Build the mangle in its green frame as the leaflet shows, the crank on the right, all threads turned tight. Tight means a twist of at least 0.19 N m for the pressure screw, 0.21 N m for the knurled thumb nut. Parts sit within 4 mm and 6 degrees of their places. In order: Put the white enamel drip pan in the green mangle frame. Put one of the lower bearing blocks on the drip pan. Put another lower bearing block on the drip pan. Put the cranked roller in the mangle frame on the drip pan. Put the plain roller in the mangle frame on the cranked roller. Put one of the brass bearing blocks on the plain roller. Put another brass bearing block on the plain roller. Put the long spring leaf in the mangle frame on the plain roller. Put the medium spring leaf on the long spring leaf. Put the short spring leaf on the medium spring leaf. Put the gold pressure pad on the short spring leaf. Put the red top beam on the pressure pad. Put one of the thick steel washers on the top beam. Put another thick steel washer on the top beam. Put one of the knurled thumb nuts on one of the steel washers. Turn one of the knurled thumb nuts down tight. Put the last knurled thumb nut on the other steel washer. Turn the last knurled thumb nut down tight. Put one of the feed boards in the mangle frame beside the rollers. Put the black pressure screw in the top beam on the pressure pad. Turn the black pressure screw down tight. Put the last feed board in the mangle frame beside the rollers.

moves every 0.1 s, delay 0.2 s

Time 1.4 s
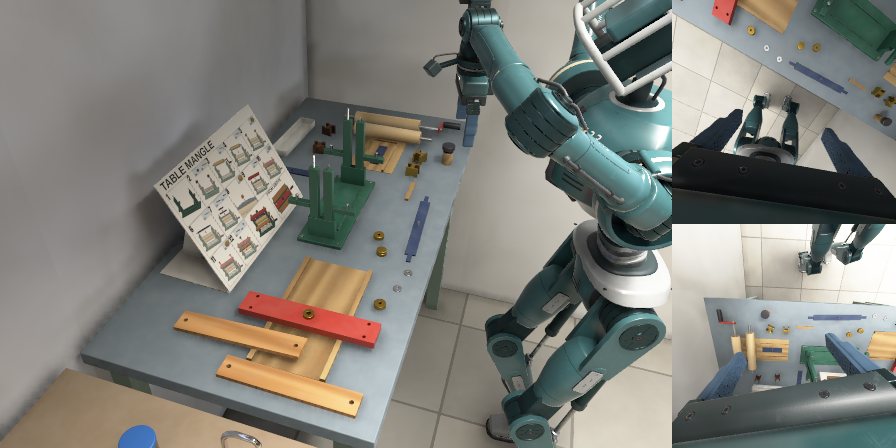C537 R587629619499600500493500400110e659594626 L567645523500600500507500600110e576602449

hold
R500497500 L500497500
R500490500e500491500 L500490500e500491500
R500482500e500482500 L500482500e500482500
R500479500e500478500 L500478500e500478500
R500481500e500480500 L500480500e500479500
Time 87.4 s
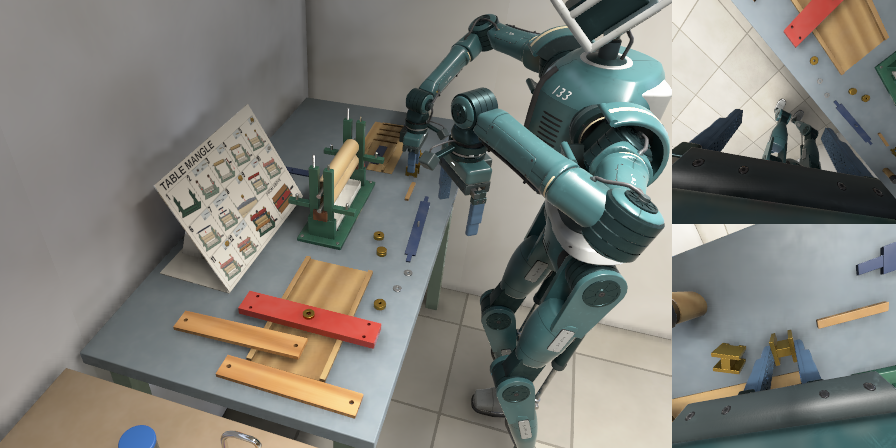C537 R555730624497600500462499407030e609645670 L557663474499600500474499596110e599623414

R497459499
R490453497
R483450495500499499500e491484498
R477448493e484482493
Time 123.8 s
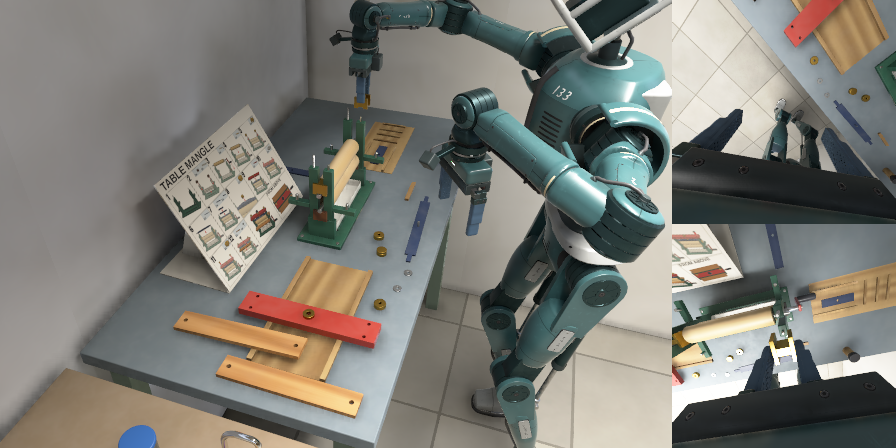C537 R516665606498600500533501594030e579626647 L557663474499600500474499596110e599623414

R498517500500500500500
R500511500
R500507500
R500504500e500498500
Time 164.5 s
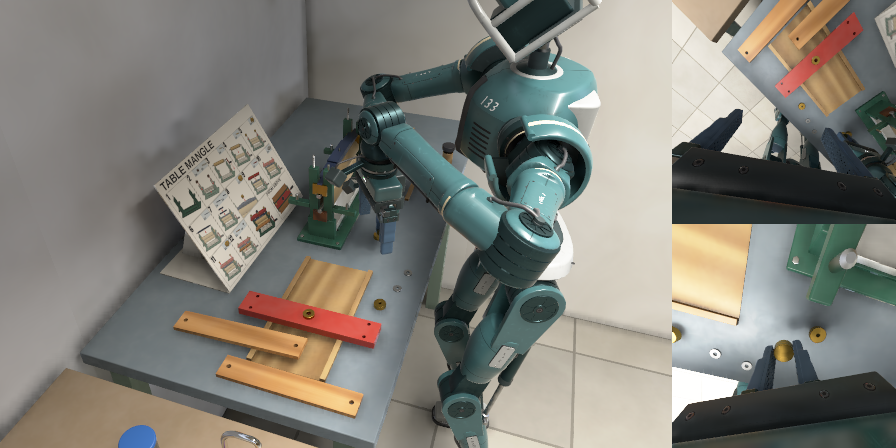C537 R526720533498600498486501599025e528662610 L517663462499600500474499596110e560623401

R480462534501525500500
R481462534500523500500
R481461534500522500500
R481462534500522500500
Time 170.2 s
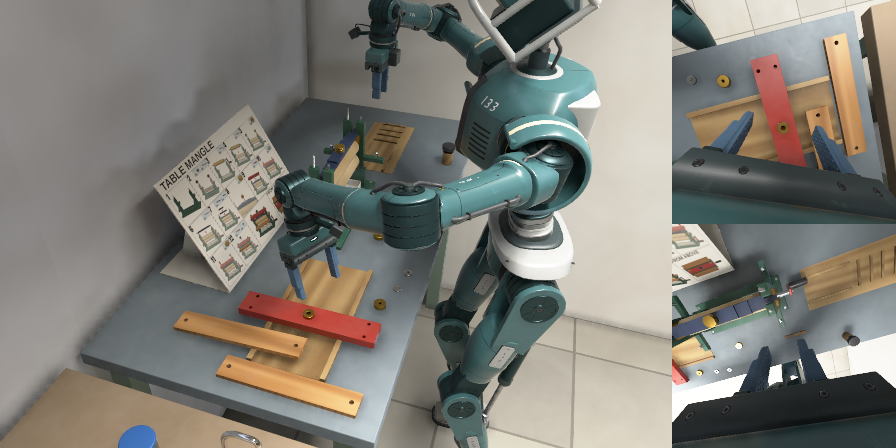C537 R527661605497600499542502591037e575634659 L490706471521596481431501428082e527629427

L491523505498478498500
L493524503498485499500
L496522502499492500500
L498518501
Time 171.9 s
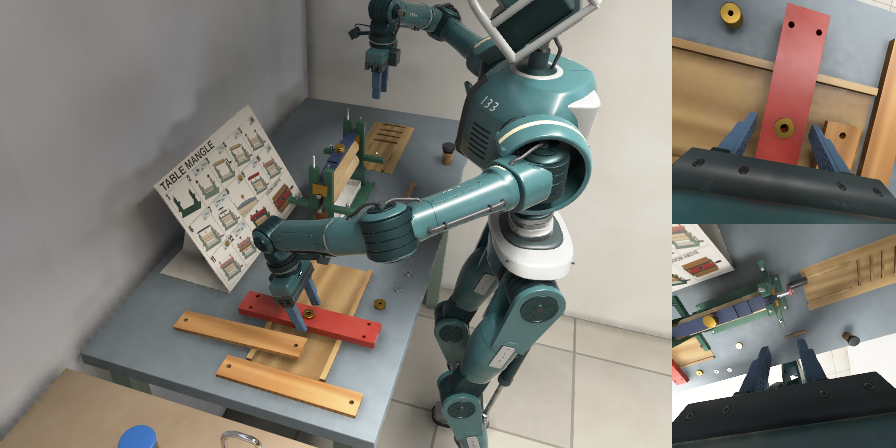C537 R527662605497600499542502591037e575634659 L485731473532594489466501406072e520645437

hold
L500501500
L500500500500500500474
hold
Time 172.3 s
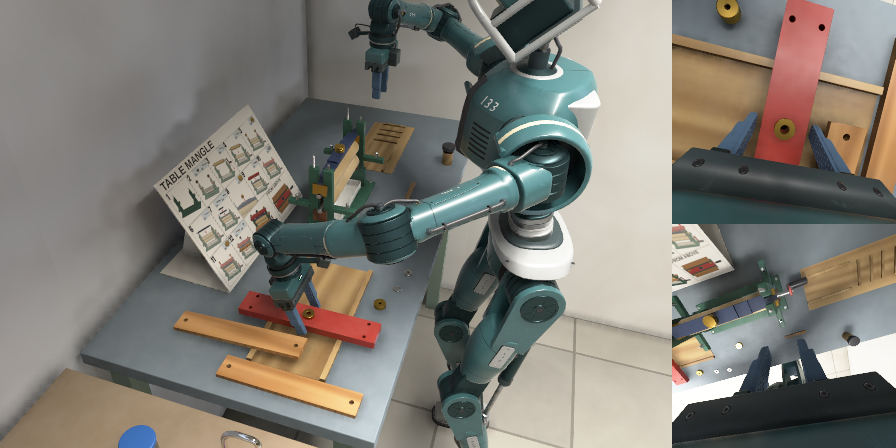C537 R527662605497600499542502591037e575634659 L485732473532594489466501406072e520646438

hold
hold
hold
hold
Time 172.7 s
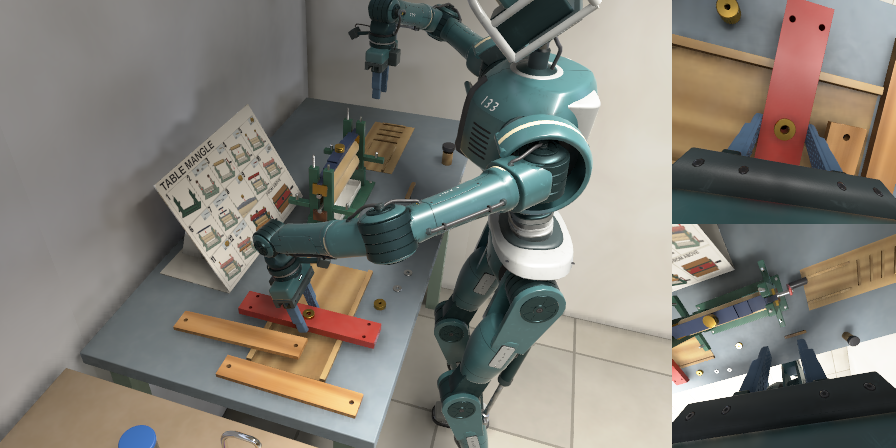C537 R527662605497600499542502591037e575634659 L485732473532594489466501406058e520646438

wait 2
L500494500e499493500
L500486500
R500500501500499500500 L500471502
L500460505500499500500
L500457513500494500500
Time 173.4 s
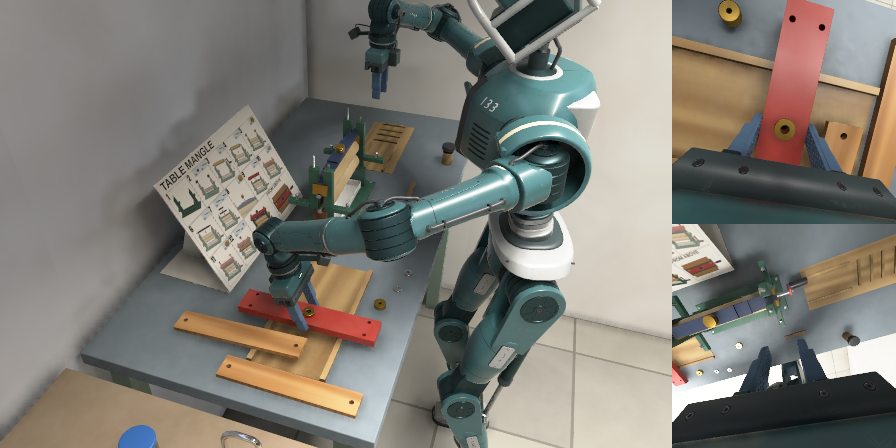C537 R527662605497600499542502591037e574634659 L485730473532594489466500406058e520644438

R500500500 L500459522500489499500
L500459530500483499500
L500458536500479500500
L501457539500478500500
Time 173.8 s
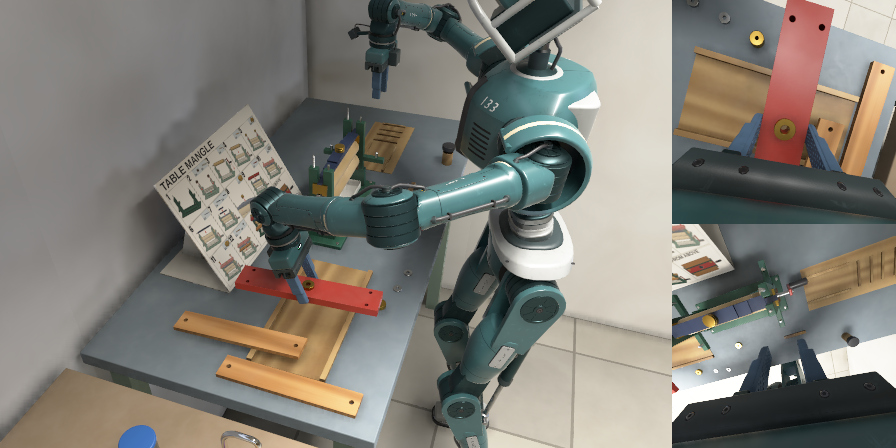C537 R527662605497600499541502591037e575634659 L485713479533594492475501403058e520636436

L501456541500478500500
L500456541500478500500e496478516
L499457541500477500500e497477517
L499459540501477500500
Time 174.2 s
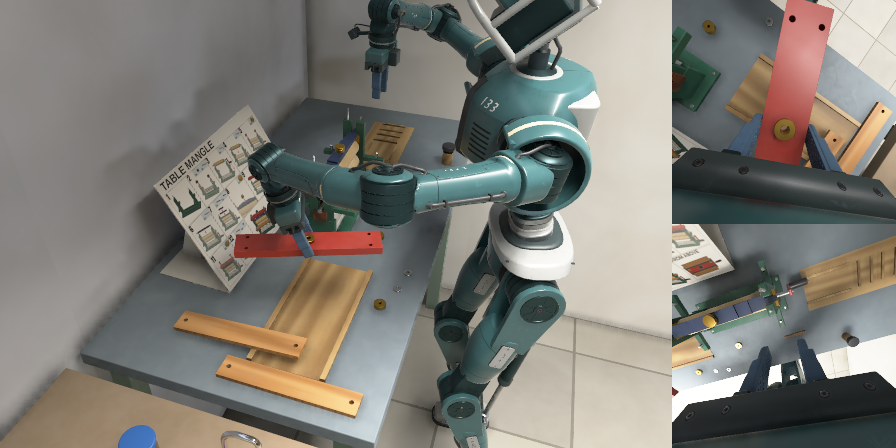C537 R527662605497600499541502591037e574634659 L486694495534594503507500400058e519628441

L499461539501477500500
L499463540500479500500
L499465543500481500500
L499467548500480500500
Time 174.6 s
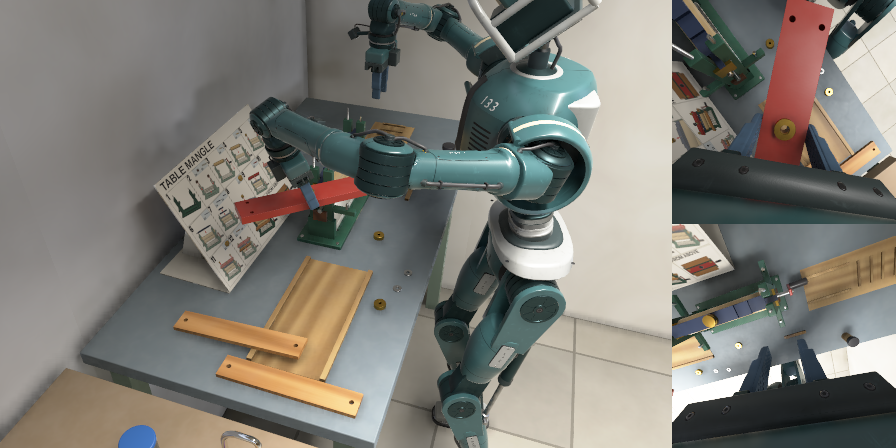C537 R527662605497600499541502591037e575634659 L485676513531594515541501409058e518619448

L499471551500479500500
L499479552500479500500
L498486553501479500500
L498493555501479500500
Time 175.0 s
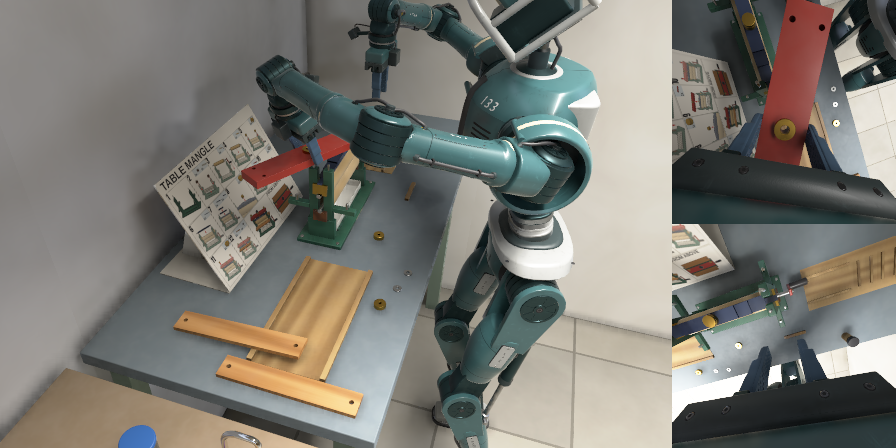C537 R527662605497600499541502591037e575634659 L485662533525594523567500426058e517612461

L498499554500478500500
L498504551500479500500
L498508544501483501500
L499513525501491501500
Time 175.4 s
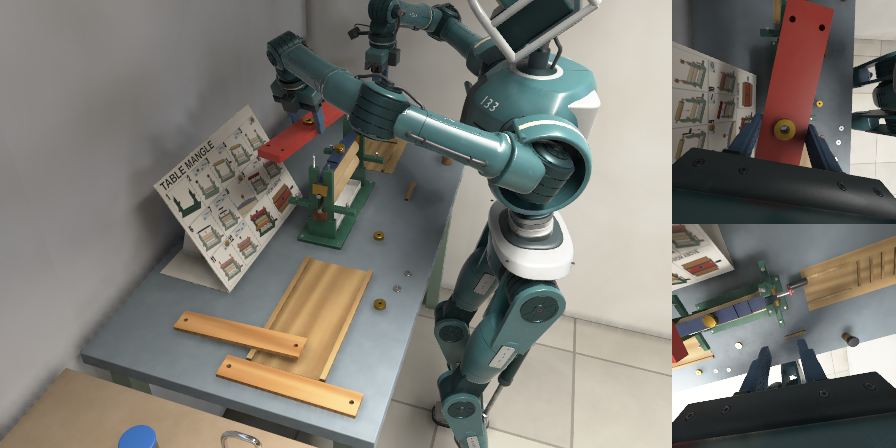C537 R527662605497600500541502591037e574634659 L485659557517594530587500451058e517610478

L499515508500497500500
L499510499
hold
hold
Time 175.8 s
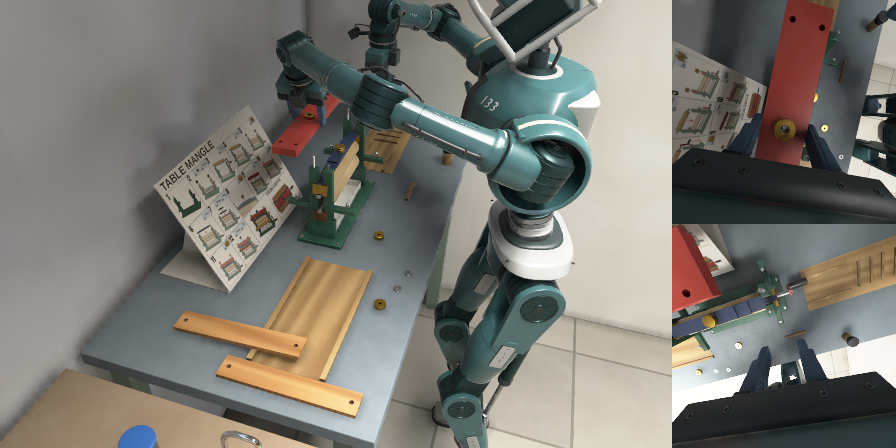C537 R527662605497600499541502591037e575634659 L484664569512594532594500466058e518612488

hold
hold
L507501503
L515503508
L522505513e504492503
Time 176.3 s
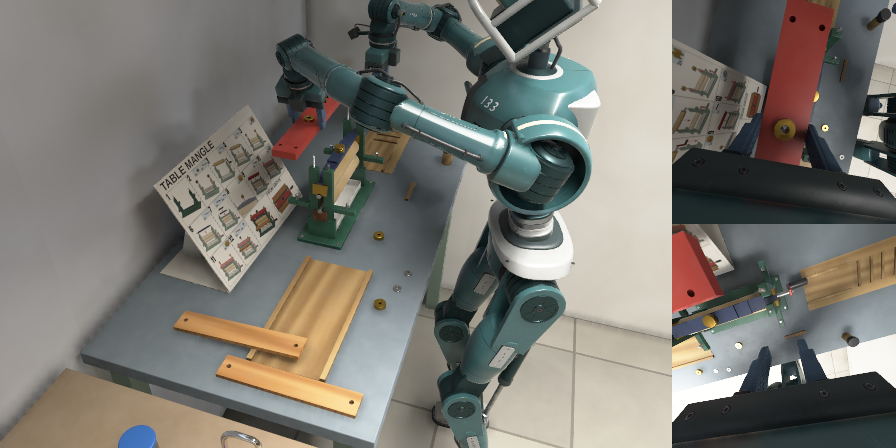C537 R527662605497600499541502591037e575634659 L484665569512594532594500466058e518612487

L526507515
L529508516
L528508515
L521509511
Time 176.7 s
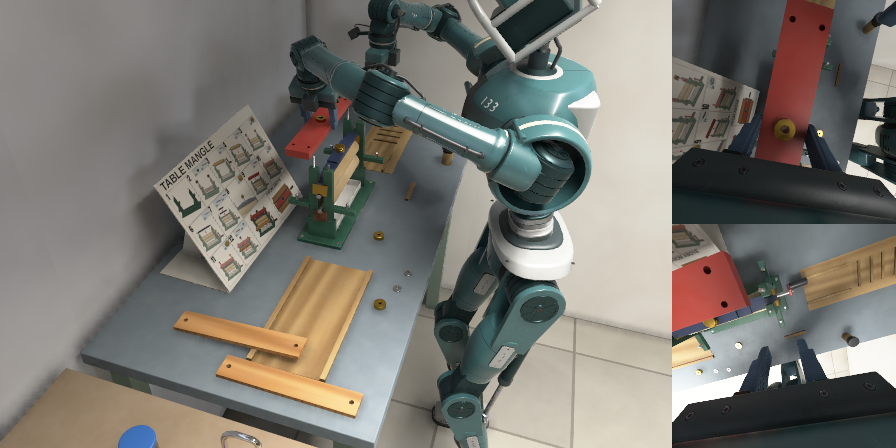C537 R527662605497600499541502591037e575634659 L493667574512594532594500466058e519610488

L514511507
L507509503
L502506501
L500503500
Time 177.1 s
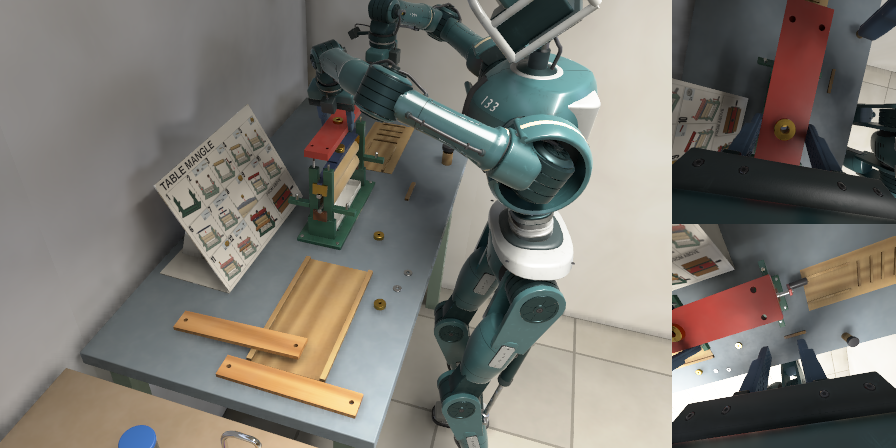C537 R527662605497600499541502591037e575634659 L502672579512594532594500466058e520609490

L500503500500499500500
hold
hold
hold
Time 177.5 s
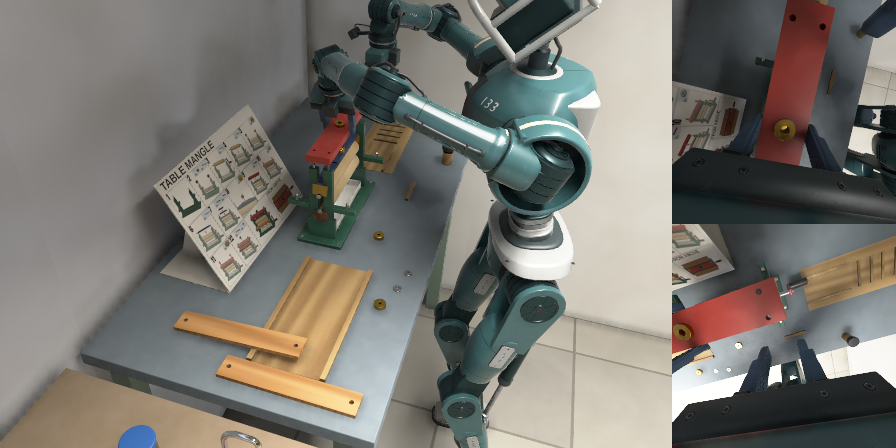C537 R527662605497600499541502591037e575634659 L503674579512594533594500466058e519610490

hold
hold
hold
L501498500
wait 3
L501502500
L501506500
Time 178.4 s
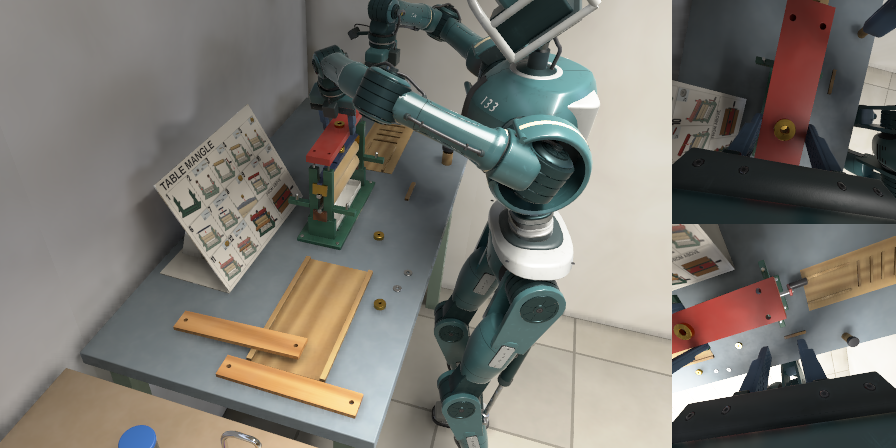C537 R527662605497600499541502591037e574634659 L503674579512594533594500466058e520610490

L501510500
L501512500
L501511500
L501509500
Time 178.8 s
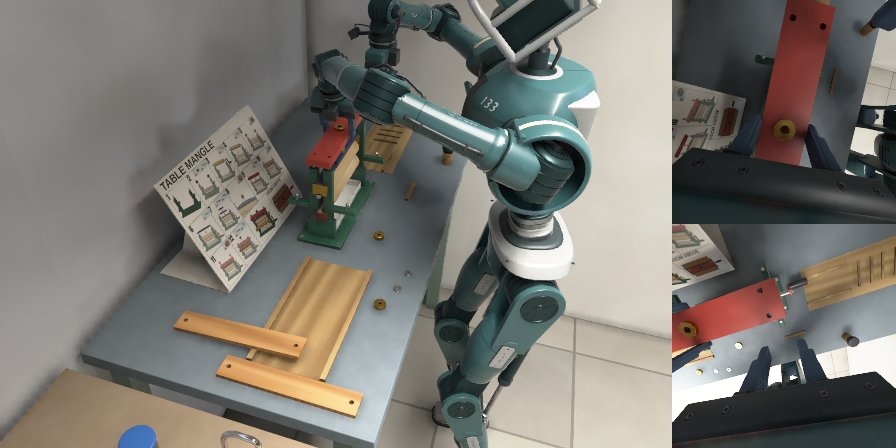C537 R527662605497600499541502591037e575634659 L503677579511594533594500466058e519611491

L501508499
L501506499
L501504499
L501502500
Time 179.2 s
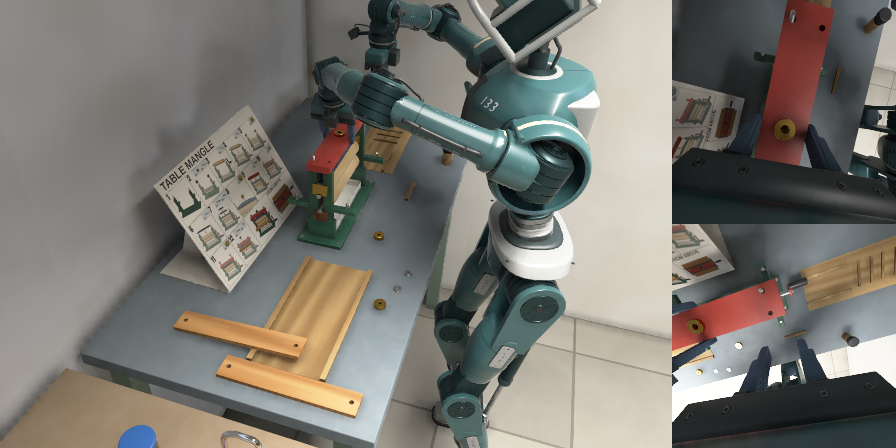C537 R527662605497600499541502591037e575634659 L503681579511594533594500467058e519612491

hold
L501501500
hold
hold
L500499500
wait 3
L500500500500500500512
hold
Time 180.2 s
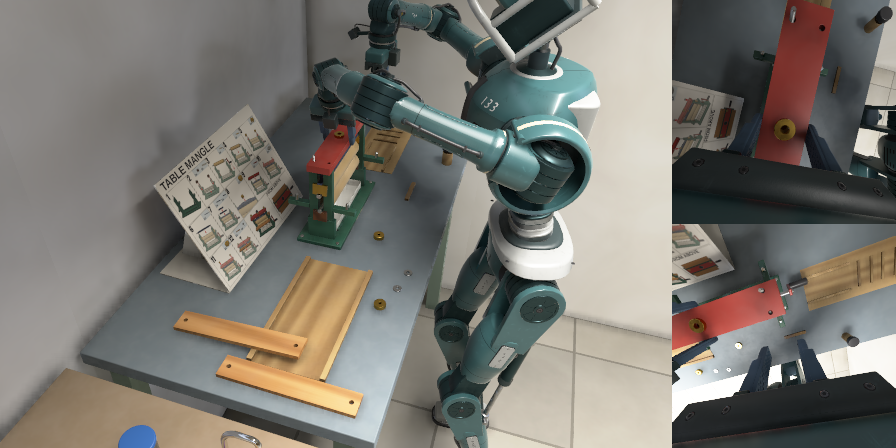C537 R527662605497600499541502591037e575634659 L503681579512594533594500467058e518613491

hold
hold
L500498500
L500492500
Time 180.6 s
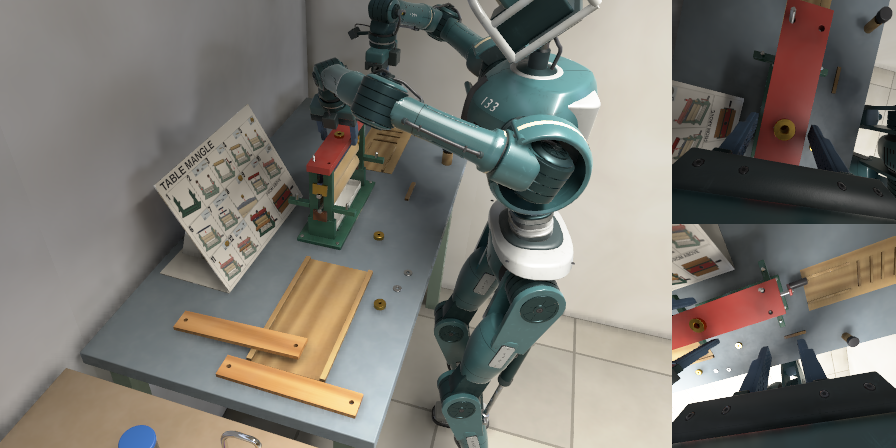C537 R527662605497600499541502591037e575634659 L503681579512594533594500467070e518613491

L503484497500500501474
L508477490
L516479481499505501500
L527491469497517502500
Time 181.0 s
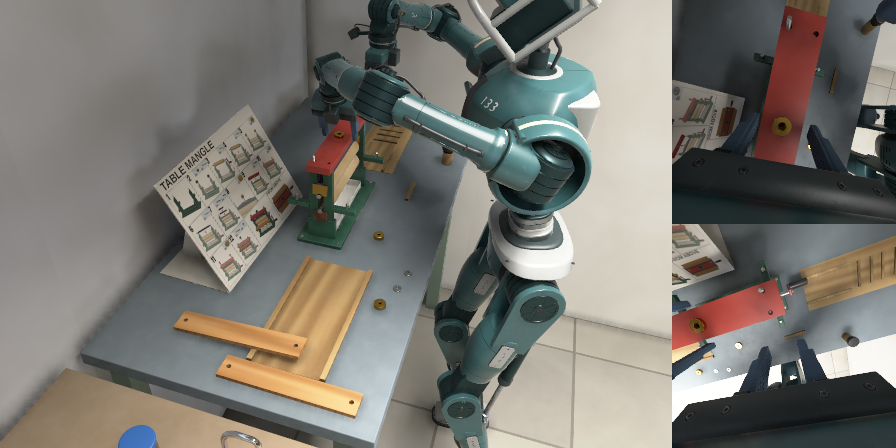C537 R527662605497600499541502591037e575634659 L504676578511594533594501466063e519611490

L535503461496525503500
L537509457496525503500
L539511454496524503500
L539512454495524503500
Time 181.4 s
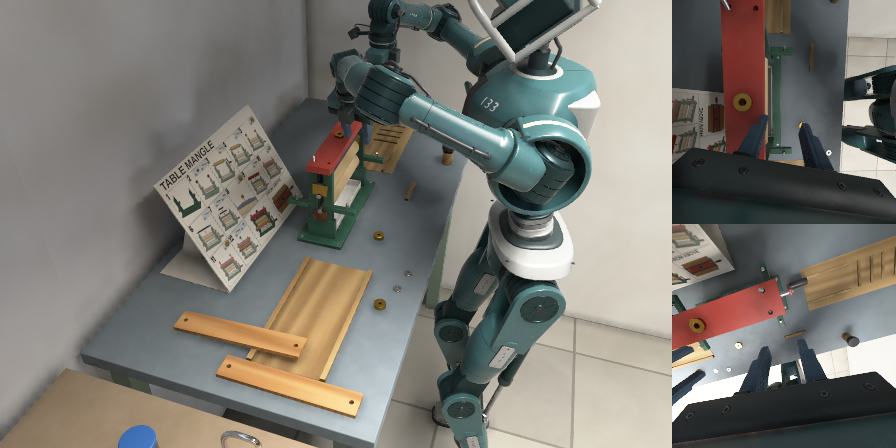C537 R527662605497600499541502591037e575634659 L516674564515595526583502444044e520605479

L539513454495525504500
L537516454495526504500
L534522455495525504500
L528531459496523504500
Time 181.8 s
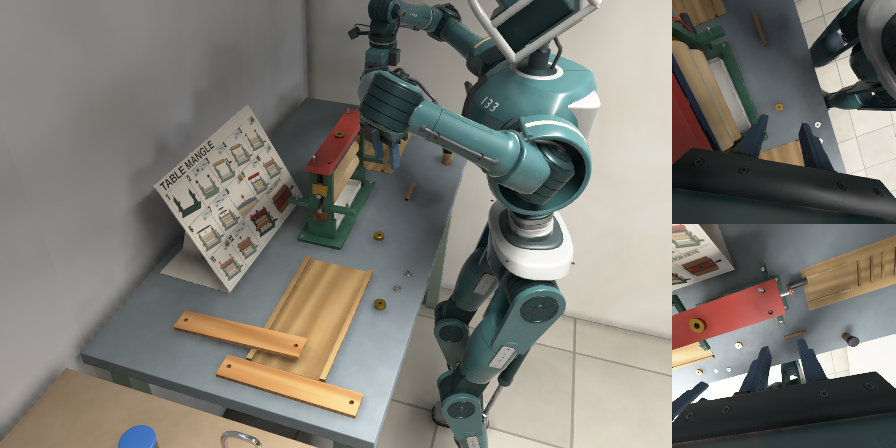C537 R527662605497600499541502591037e575634659 L533679544516598514557503418044e521602466

L522538462498522504500
L518543464498523504500
L512545465498523504500
L505545465499523505500
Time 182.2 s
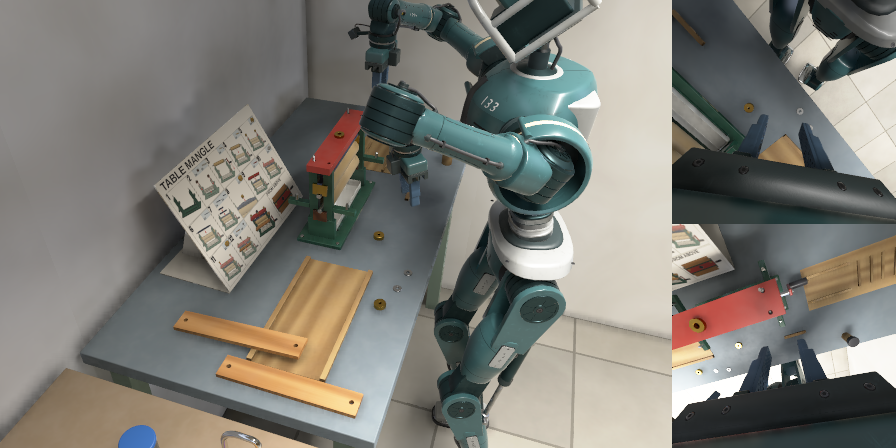C537 R527662605497600499541502591037e575634659 L544693526513599505525502403044e521603459

L496543464500524505500
L485540463501524505500e498526475
L479538465501522505500e500537460
L480537471500517505500e502544461
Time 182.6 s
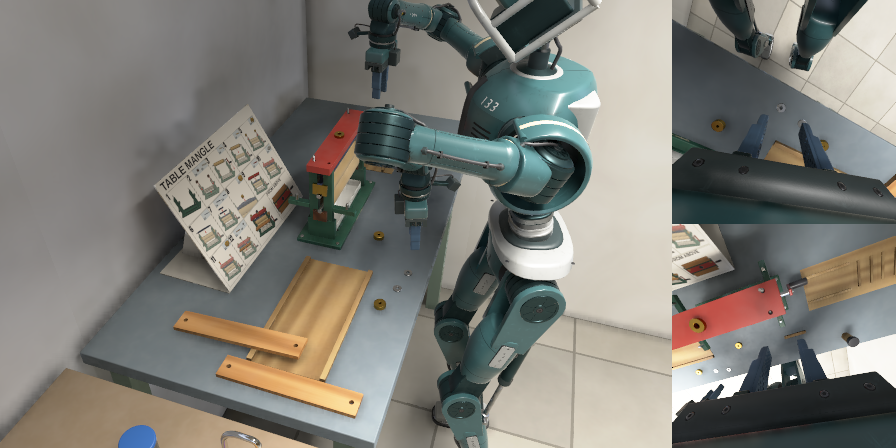C537 R527662605497600499541502591037e575634659 L544712511507600501489502401044e518612456

L486533481500512503500e504542471
L494525492e503534484
L498516498e502524491
L499508500e501513497
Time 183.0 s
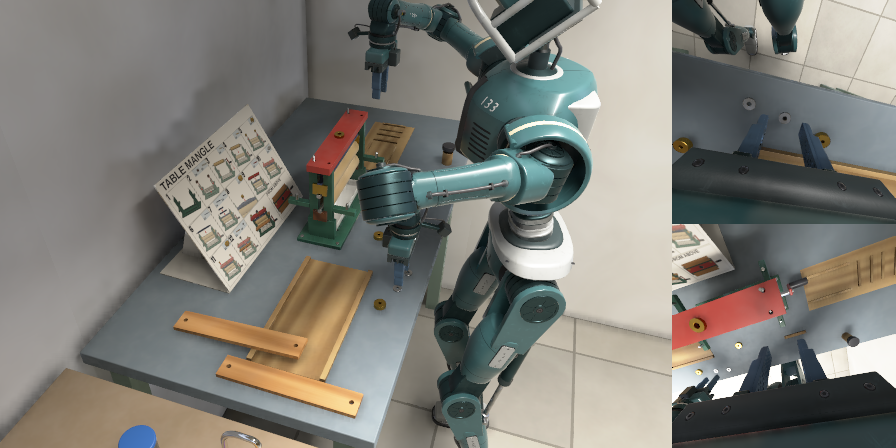C537 R527662605497600499541502591037e575634659 L537728500502600501466502406044e519629441

hold
hold
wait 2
L499507501500500501488e500511499
L497514501500500502500e502521497
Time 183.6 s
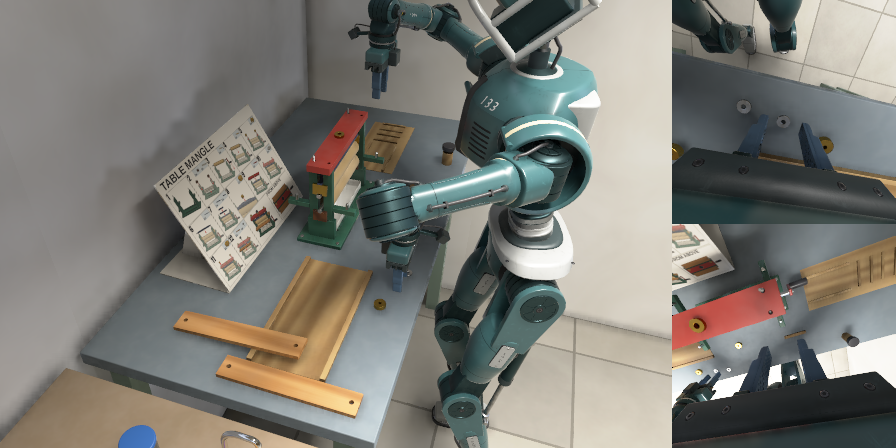C537 R527662605497600499541502591037e575634659 L537731500502600501466502406044e519635438

L497514500e503521497
L498509500e503514496
L500505500e502509499
Le501504500
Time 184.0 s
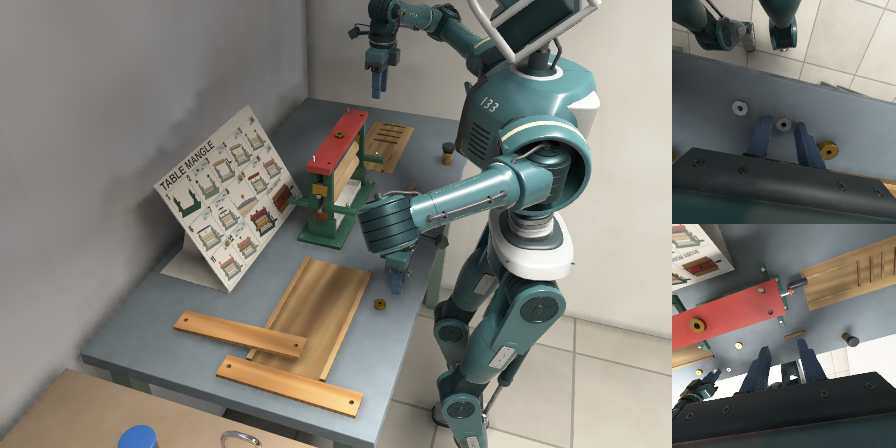C537 R527661605497600499541502591037e574634659 L536735501500600501466501406032e520642437

hold
L500500500500500500477
hold
hold
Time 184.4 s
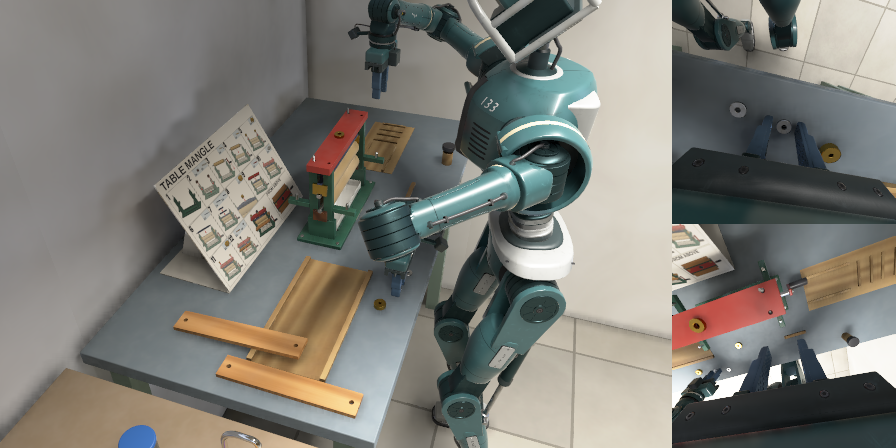C537 R527662605497600499541502591037e575634659 L536736501500600501466501406032e520644437

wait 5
L499501500
hold
hold
L500494500
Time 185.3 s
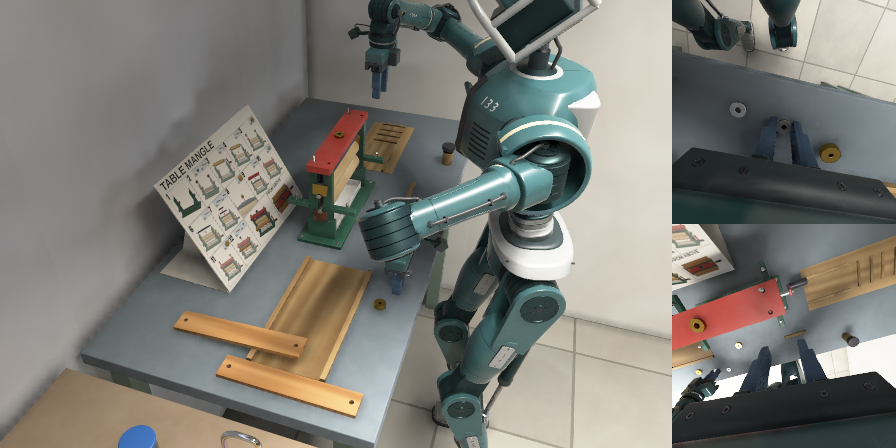C537 R527661605497600499541502591037e574634659 L536736501500600501466501406020e520644437

L500486500
L499473501
L497462503500501500500
L488456511500507500500
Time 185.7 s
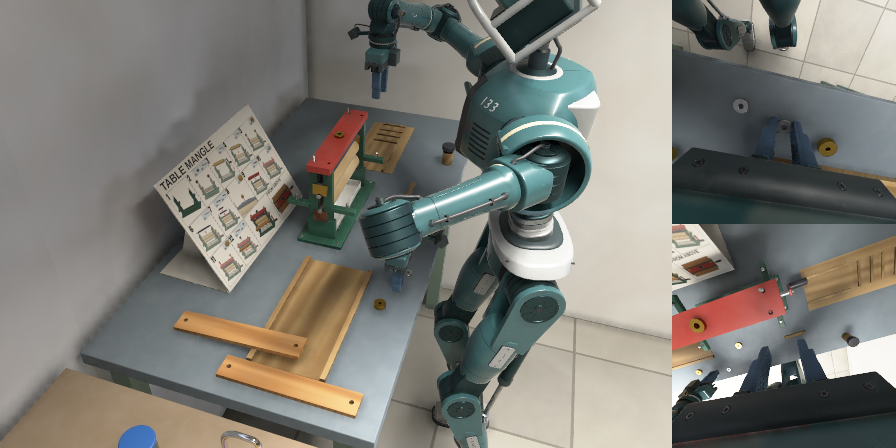C537 R527662605497600499541502591037e574634659 L536732501500600501466501406020e521642436

L479457519499514500500e495465512
L472459525499519500500
L469461528500521500500
L468461529500521500500
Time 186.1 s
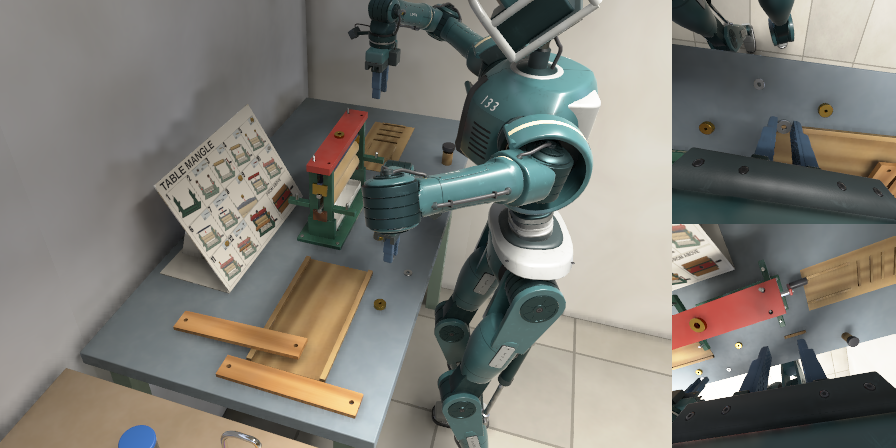C537 R527661605497600499541502591037e575634659 L529713506499600501453500412020e520630437

L468461529500519500500
L468462529500519500500
L468462529500520500500
L467461529500520500500
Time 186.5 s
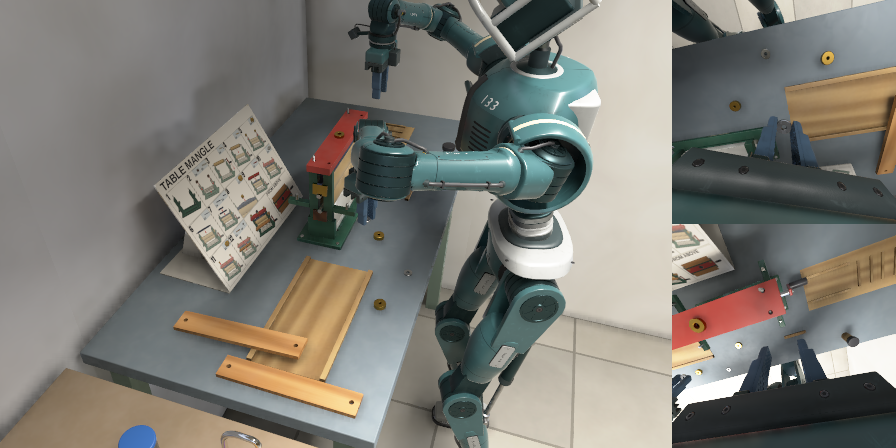C537 R527662605497600499541502591037e575634660 L516696519500600501429500430020e518620446

L467462529500519500500
L468462529500520501500
L468462529500521501500
L468465528500521500500
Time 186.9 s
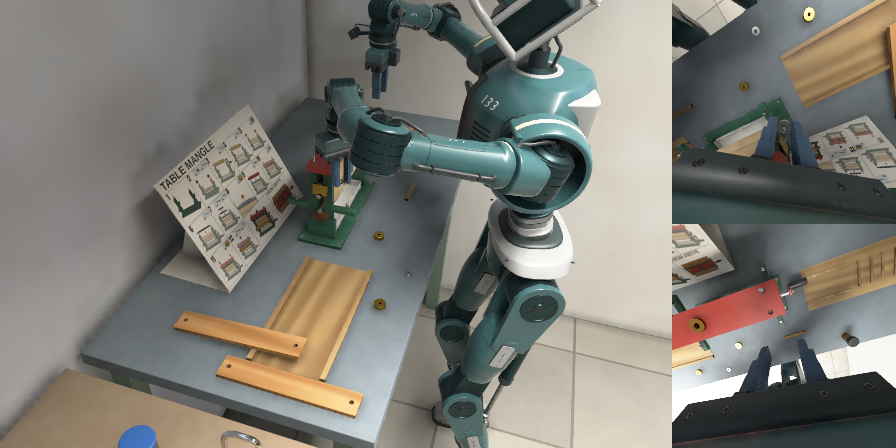C537 R527662605497600500541502591037e575634660 L502680532500600501411501453020e516616457

L471472526500519500500
L481490517500512501500
L492507506
L498510500
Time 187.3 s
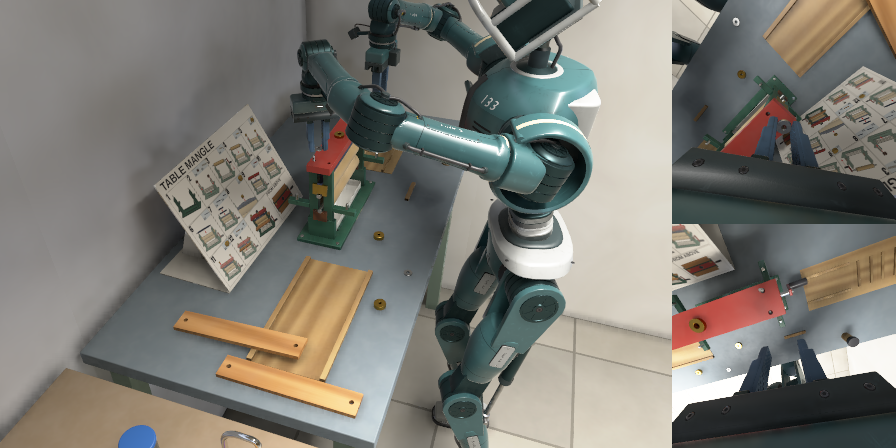C537 R527662605497600499541502591037e575633660 L489666544500600501402501481020e516613472

hold
hold
hold
hold
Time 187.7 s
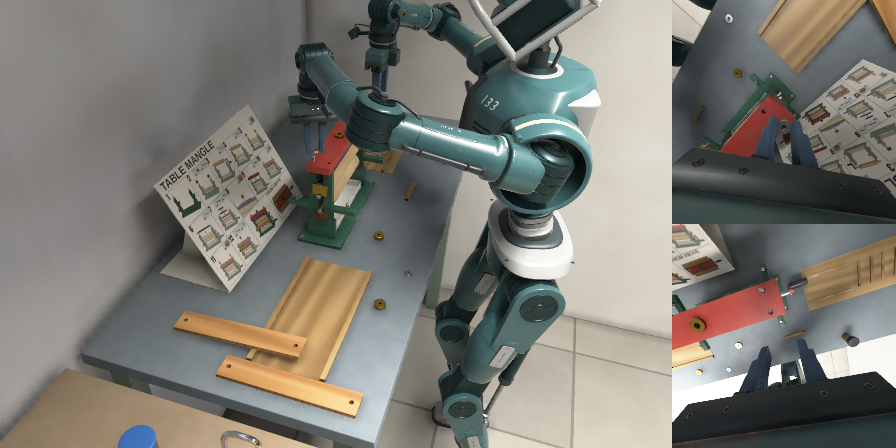C537 R527661605497600499541502591037e575634660 L488669544500600501402500482020e515614474

hold
L499504506
L498508512
L498511512500500499500
L498512508
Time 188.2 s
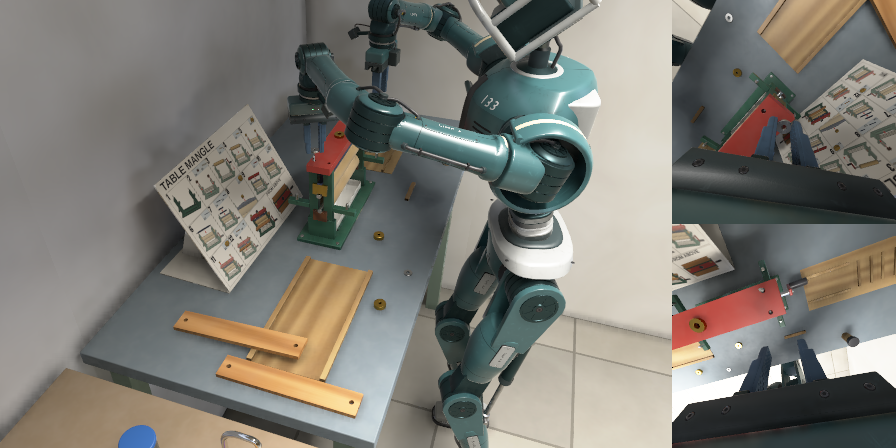C537 R527661605497600499541502591037e575634660 L488669545499600501402500482020e515615475

L499510504
L500506501
L501503501
L500502500
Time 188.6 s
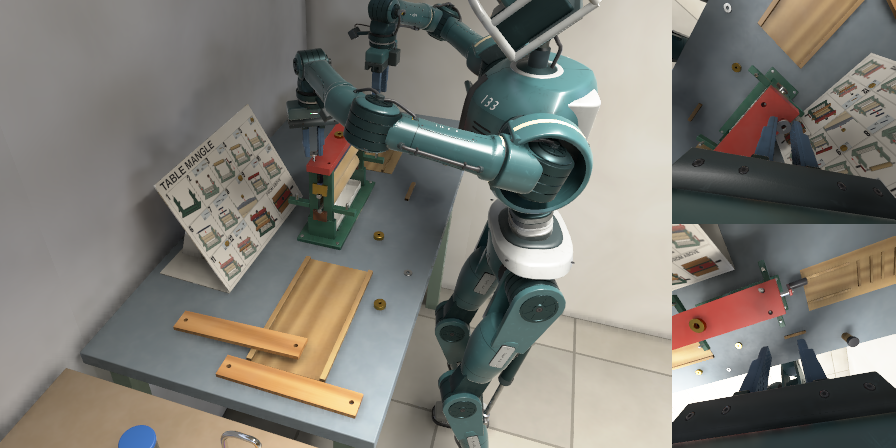C537 R527662605497600499541502591037e575634660 L487674549500600501402501482020e515618479

hold
hold
L500500500
hold
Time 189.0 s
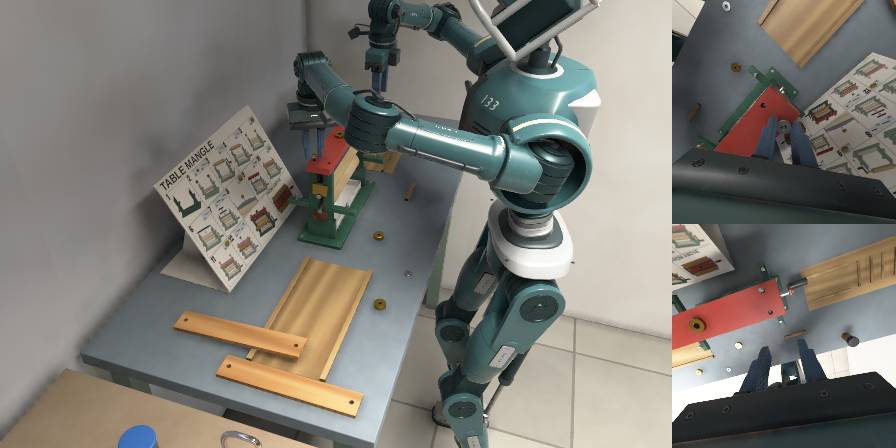C537 R527662605497600499541502591037e575634660 L487675549500600501402500482020e514618479

L500501500
L500504500
L500508500
L500508500
L500506500
hold
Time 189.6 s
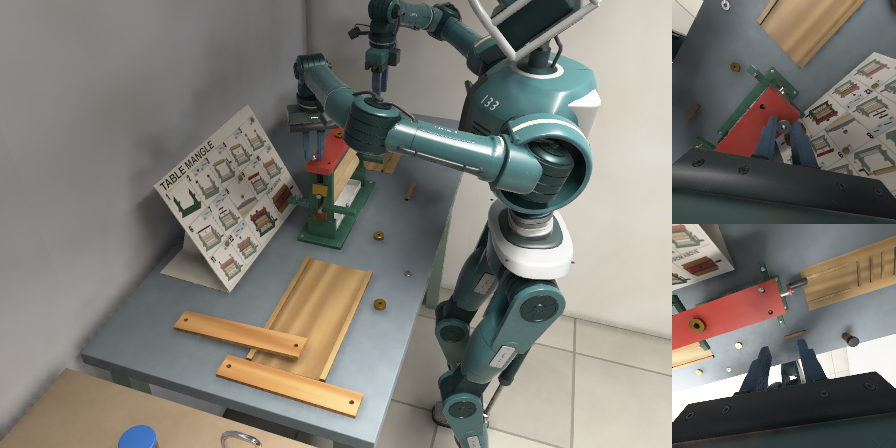C537 R527662605497600499541502591037e575634660 L487677549500600501402501482020e514619479

hold
hold
L500502500500500500513
hold
hold
